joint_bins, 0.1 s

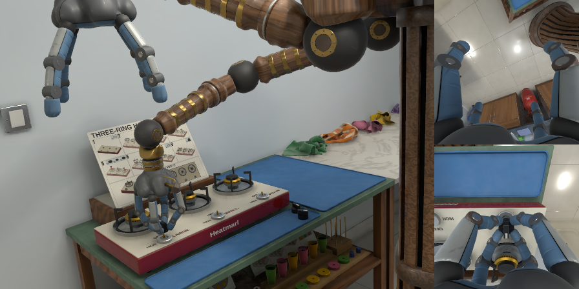R joints -6 76 -100 71 80 -76 55, 622 233 120, 0 0 -100, 91 42 0, 28, tips 0 -24 177, 23 0 178, 0 23 178, -24 0 178. L joints -6 113 71 116 -118 -96 -25, 359 626 580, 0 0 -100, 0 -100 0, 195, tips 0 110 179, 110 0 179, 0 -110 179, -110 0 179. Torso joints 444. Base. Camera -171 1145 661, 51 -82 -25, -86 -51 -10

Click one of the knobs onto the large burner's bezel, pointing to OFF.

128 127 128 128 128 128 128 17 128 128 128 128 128 128 128 128 128 128 128 128 128 128 128 128 128 128 128 255 128 128 128 128 128 128 128 128 128 128 128 128 128 128 128 128
